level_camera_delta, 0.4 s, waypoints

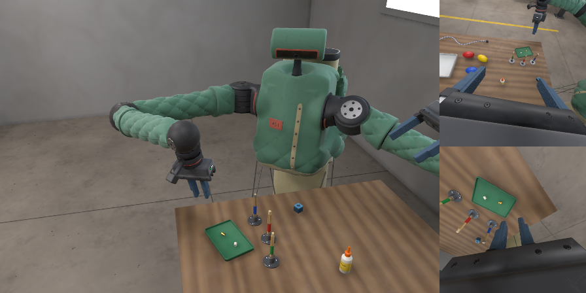R -75 613 834, 16 98 12, -93 12 34, 24. L 429 401 713, -79 61 -4, -2 4 100, 110. Camera 773, -2 48 88, 100 3 0

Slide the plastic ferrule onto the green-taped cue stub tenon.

R594609432552486497500 L500499501500500500500
